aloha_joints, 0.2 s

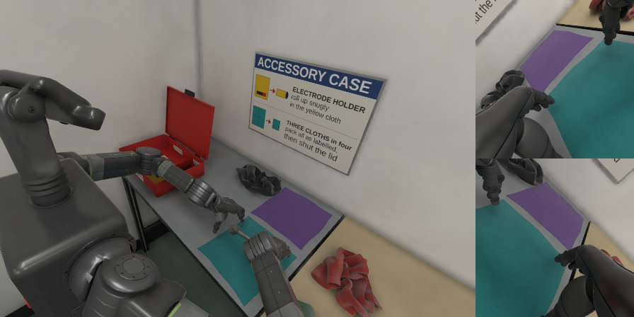R joints 63 75 -76 128 42 -61 61, 418 -287 864, 0 0 -100, 100 5 0, 96, tips 15 -12 123, 21 104 125, 4 107 125, -12 107 122, -27 101 104. L joints 72 10 -85 104 34 -85 74, 436 -89 864, 0 0 -100, -95 30 0, 96, tips 15 12 123, 21 -104 125, 4 -106 126, -13 -107 122, -28 -104 102. Torso joints 275. Base. Camera -5 -482 1559, 64 54 -55, 67 -74 5
[1.254, 0.176, -1.487, 1.811, 0.593, -1.487, 1.289, 1.00, 0.015, 0.012, 0.123, 0.021, -0.104, 0.125, 0.004, -0.106, 0.126, -0.013, -0.107, 0.122, -0.028, -0.104, 0.102, 1.092, 1.302, -1.326, 2.236, 0.730, -1.070, 1.062, 1.00, 0.015, -0.012, 0.123, 0.021, 0.104, 0.125, 0.004, 0.107, 0.125, -0.012, 0.107, 0.122, -0.027, 0.101, 0.104, 0.275, 0.000, 0.000, 0.000]

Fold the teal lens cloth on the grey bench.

[1.249, 0.167, -1.490, 1.797, 0.587, -1.488, 1.294, 1.00, 0.015, 0.011, 0.123, 0.021, -0.106, 0.124, 0.004, -0.106, 0.125, -0.013, -0.106, 0.122, -0.028, -0.104, 0.102, 1.087, 1.305, -1.328, 2.238, 0.724, -1.066, 1.065, 1.00, 0.015, -0.012, 0.123, 0.021, 0.106, 0.124, 0.004, 0.107, 0.125, -0.012, 0.107, 0.122, -0.028, 0.105, 0.102, 0.275, 0.000, 0.000, 0.000]
